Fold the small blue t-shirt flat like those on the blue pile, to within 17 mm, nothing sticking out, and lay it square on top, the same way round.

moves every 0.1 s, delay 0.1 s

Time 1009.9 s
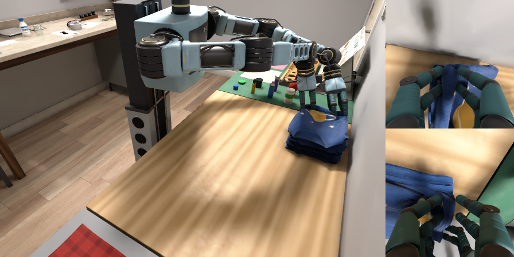C536 R617623458529596493530498595026t519478631i519521630m481521631r481479631e543556413 L642623443515579441460450423027t519522631i519479631m481479631r481521631e582569532

R500497501503500499500t500500501i500501500m500501500 L500496503503500499500i500499500r500501500
R500496502503500499500t500501500i500499500m500498500r500502500 L501495503503500499500t500499500m500501500r500499500
R500495502503500499500t500505499i500491498m500490498r500509498 L501494503503500498500
R499493502503500499500t500501500i500499500m500499500r500501500 L501493504503500498500
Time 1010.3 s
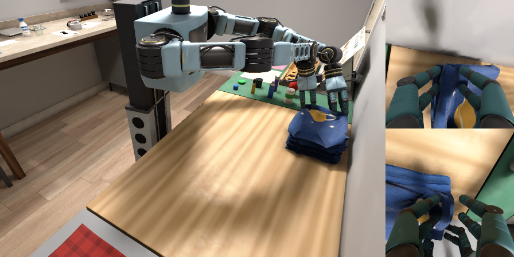C536 R618622459530595496530494595028t519477631i519522631m481522631r481478631e543556412 L642622444516581444460453421031t519524631i519476631m481476631r481524631e582567531

R498491501503500499500 L500491505503500498500
R498490500503500499500m500504501 L499490504
R497489500503500499500t500499500 L498489502502500499500
R496488499503499499500 L497489501503500499500m500501500
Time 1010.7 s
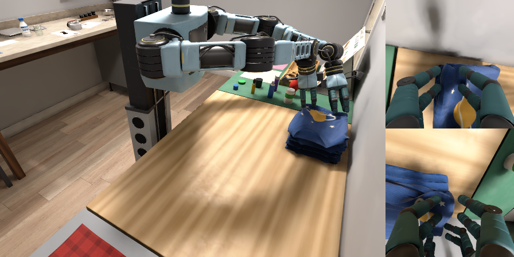C536 R618619460530595499530492595028t519478631i519522631m481522631r481478631e543555411 L643619445517582446459456420031t519523631i519477631m481476631r481524631e582566532

R495487499503499499500 L497488501504500499500
R493486499503499499500 L497487501504500498500
R491485499503499500500 L496485501504500498500
R489484499 L495484501505501498500
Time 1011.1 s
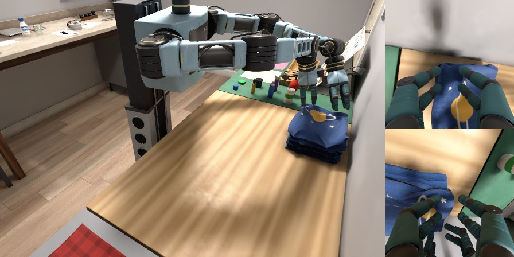C536 R617615460531595503529488595029t519477631i519522631m481523631r481477631e543552406 L642615446519584449458460419031t519523631i519477631m481477631r481523631e583563533

R487483499502499501500 L495483501506501498500
R485483499502499501500 L494481500506501498500
R482482497502499501500 L492480498507500498500
R475482493501498502500 L487477493508500498500
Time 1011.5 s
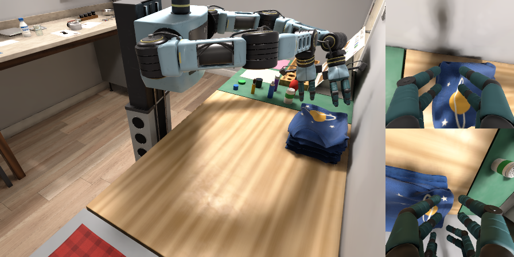C536 R613611460531595505528486595029t519477631i519522631m481523631r481477631e543550403 L641611446520586453457465417031t519523631i519477631m481477631r481523631e583560532

R469481489501498503500e493482474 L484476488509500497500
R462481486501497504500e490482468 L480476483509501497500
R458482484501497505500 L478476480510501497500
R457484483501497505500 L477478479510501497500
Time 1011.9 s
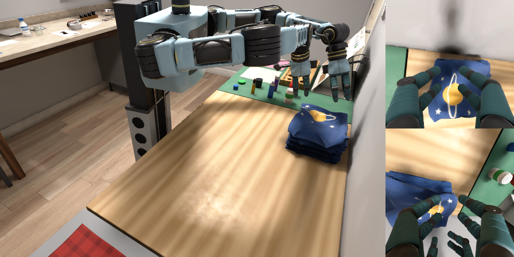C536 R604605457528596506526486595029t519477631i519522631m481523631r481477631e541544395 L637604443522590461456474414031t519523631i519477631m481477631r481523631e583555530

R457487483501498505500 L478481480510500497500
R459490484500498505500 L480484482509500497500
R460492485500498505500 L481486483509501497500
R462493486499497505500 L483488485508501497500
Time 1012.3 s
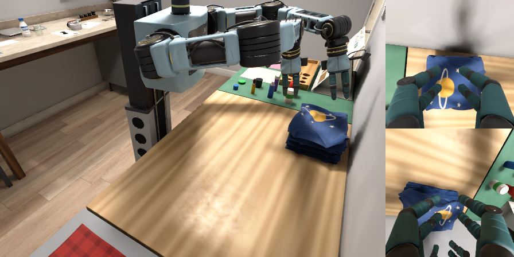C536 R591601452524597508524486596029t519477631i519522631m481523631r481477631e537540384 L630598437525592471455484412031t519523631i519477631m481477631r481523631e584550523

R463494486 L484489486508501497500
R465496487498498504500 L485491487507501497500
R467497488498498504500e489492485 L486493488507501497500
R470498489497498505500e488482491 L487494489506501497500
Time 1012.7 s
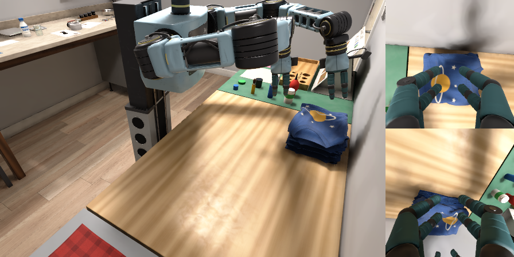C536 R580599447520598508522488597029t519477631i519522631m481523631r481477631e533538377 L626595433527594478453493412031t519523631i519477631m481477631r481523631e583547517

R473498489e487476494 L489496491506501497500
R480499493e490480497 L492496493
R488499496499500502500e494488499
hold
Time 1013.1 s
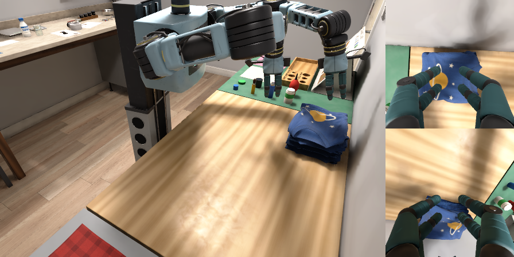C536 R572599444517598506521491597029t519477631i519522631m481523631r481477631e528531374 L623594430530594484452500412031t519523631i519477631m481477631r481523631e583545512

hold
hold
R499500500
L498500502
L498503510499500502500
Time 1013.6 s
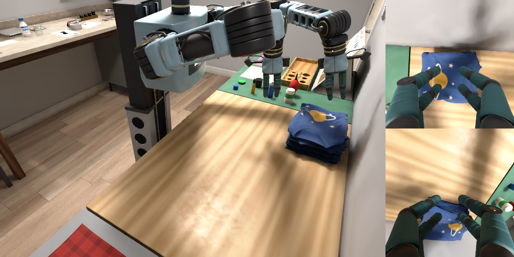C536 R572599444516599505521491597029t519477631i519522631m481523631r481477631e528531375 L623594430530594484452500412031t519523631i519477631m481477631r481523631e583545511

L499507520499500504500
L501510529498500506500
L503512535498500507500e502506531
L503514538497500508500
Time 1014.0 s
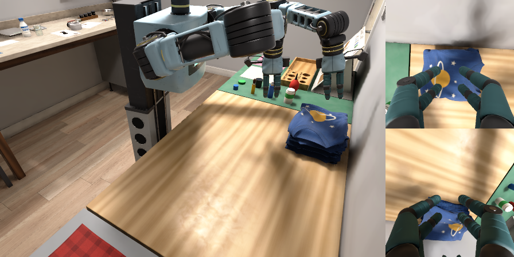C536 R572599444516599505521491597029t519477631i519522631m481523631r481477631e528531375 L623596435526595482452497412031t519523631i519477631m481477631r481523631e583546519

L503516539497501509500
L504518539497501510500
L504519539497501511500
L504521540497501512500
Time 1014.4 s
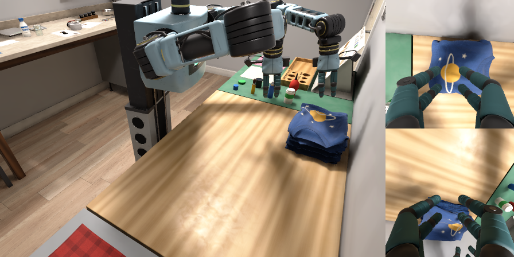C536 R572599444516599505521491597029t519477631i519522631m481523631r481477631e528531375 L624601446518596479452490413031t519523631i519477631m481477631r481523631e583549527

L504523541497501513500
L505525541497502513500
L505526540496502514500
L505527536496502513500
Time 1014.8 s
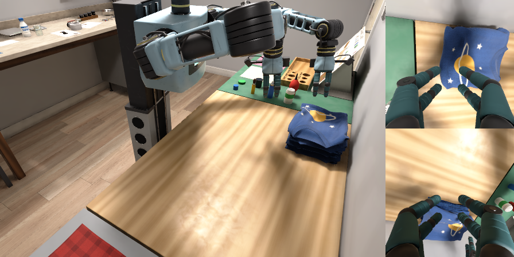C536 R572599444516599505521491597029t519477631i519522631m481523631r481477631e528531375 L625608458505597476453481414031t519523631i519477631m481477631r481523631e582553537

L504526530497502512500
L503526522497502510500
L503525516498502508500
L502524511498501506500
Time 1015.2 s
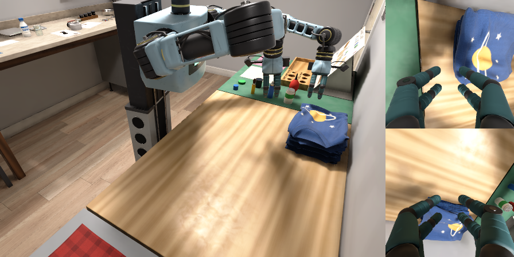C536 R572599444516599505521491597029t519477631i519522631m481523631r481477631e528531375 L627616468491596472454471416031t519523631i519477631m481477631r481523631e581559541

L502522508499501505500
L501519506499501504500
L500516504
L499512501
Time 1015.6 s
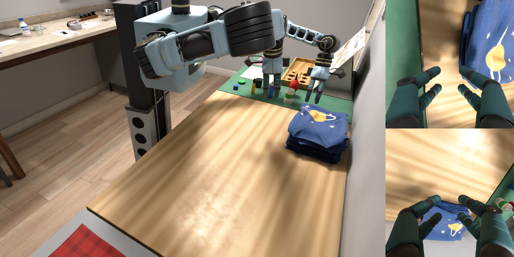C536 R572599444516599505521491597029t519477631i519522631m481523631r481477631e528531375 L628623472485594470455466417031t519523631i519477631m481477631r481523631e581562540

L499508500
L498506498
L498504498
L497503497
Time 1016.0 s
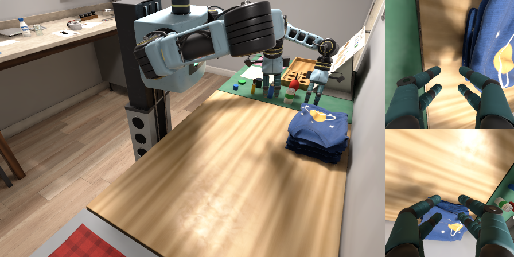C536 R572599444516599505521491597029t519477631i519522631m481523631r481477631e528531375 L628627472483594470455466417031t519523631i519477631m481477631r481523631e581564540

L497502497
L496501496
L496500496
L496500495
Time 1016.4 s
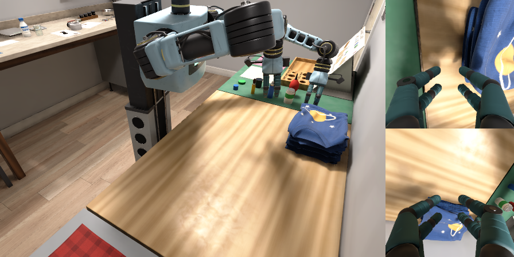C536 R572599444516599505521491597029t519477631i519522631m481523631r481477631e528531375 L627628471483594470455466417031t519523631i519477631m481477631r481523631e581564539

L496500494
L496499494
L496499494
L496499494
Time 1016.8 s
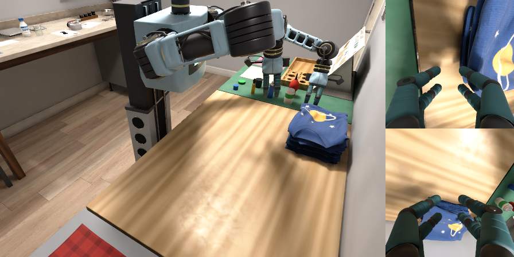C536 R572599444516599505521491597029t519477631i519522631m481523631r481477631e528531375 L627628469483594470455466417031t519523631i519477631m481477631r481523631e581565539

L495499494
L495499494
L495499494
L496499494
